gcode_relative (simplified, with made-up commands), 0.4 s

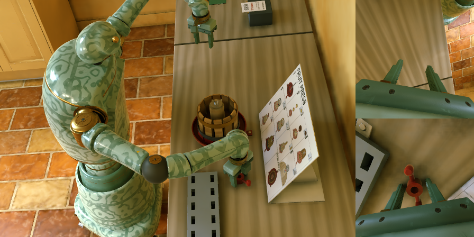R 622 -288 15, 0 0 -100, 64 77 0, 52. L 495 265 202, 0 0 -100, -86 50 0, 56. Base. Camera 661 -1294 1489, -14 66 -74, 99 6 -13

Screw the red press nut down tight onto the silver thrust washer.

T1 G91 G1 X0.0 Y0.5 Z0.2 A0.4 B0.0 C0.0 S23.3
